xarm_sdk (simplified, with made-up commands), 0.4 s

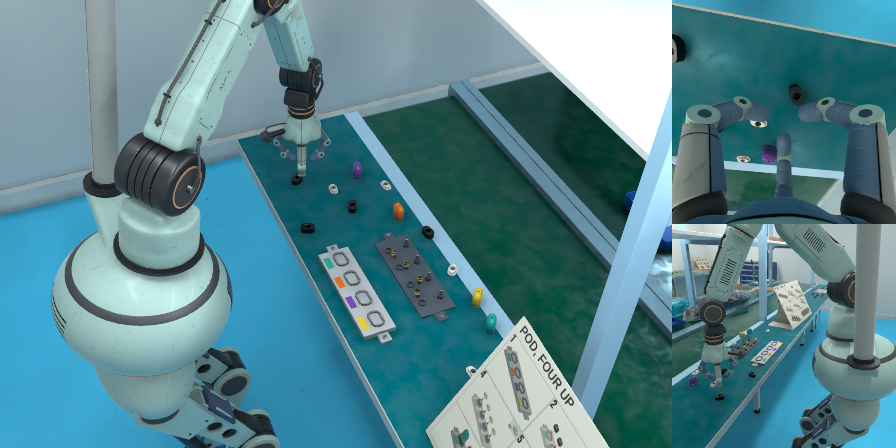R 348 270 64, 0 -1 -100, 39 92 -1, 36, tips 0 -26 133, 22 13 133, -22 13 133. Base. Camera -231 -1176 1348, 30 66 -69, 91 -41 1
arm.set_servo_cartesian([347.9, 270.0, 64.3, -179.5, 0.0, 157.2])
arm.set_gripper_position(214)
arm.move_thumb(0.0, -25.7, 132.7)
arm.move_index(22.4, 13.1, 132.8)
arm.move_middle(-22.4, 13.2, 132.8)
base.move(0.0, 0.0, 0.0)

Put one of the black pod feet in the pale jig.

arm.set_servo_cartesian([344.5, 287.8, 26.9, -179.9, -0.3, 156.2])
arm.set_gripper_position(213)
arm.move_thumb(0.0, -25.6, 132.7)
arm.move_index(22.4, 12.8, 133.1)
arm.move_middle(-22.4, 12.8, 133.1)
base.move(-0.1, 0.2, 0.0)
